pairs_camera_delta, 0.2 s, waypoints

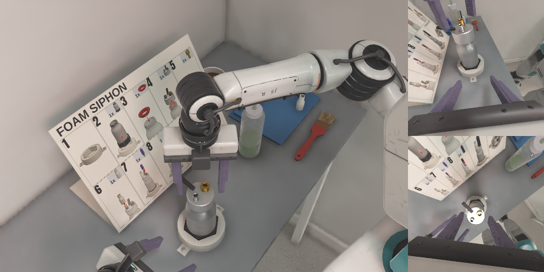R -7 102 838, 0 63 78, 100 -4 3, 73. L -66 257 879, 47 0 88, 76 50 -41, 86. Base. Camera 909, -1 -63 -78

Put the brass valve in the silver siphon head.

R: position x=+12 y=-15 z=-6 rotation rx=+0.5 ry=-4.9 rz=-3.7 | L: position x=+0 y=+0 z=+0
